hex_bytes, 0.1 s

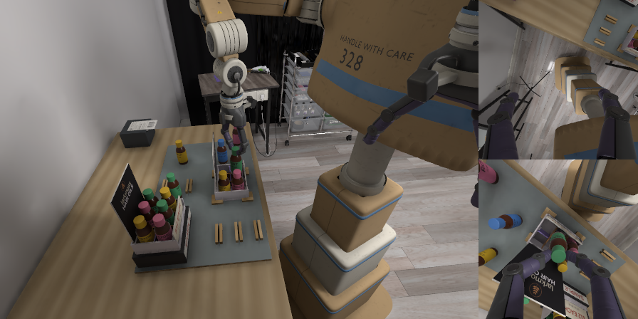R -31 427 581, 0 100 1, 64 0 -77, 18, tips 0 -17 146, 0 17 146. L 233 215 247, 0 100 0, -47 0 88, 126, tips 0 75 146, 0 -74 147. Base. Camera 591, -3 63 78, 100 4 0

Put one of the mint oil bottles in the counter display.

7FC80480D800800800F91800800800800800800800800800800800800000800800800800800800800800800
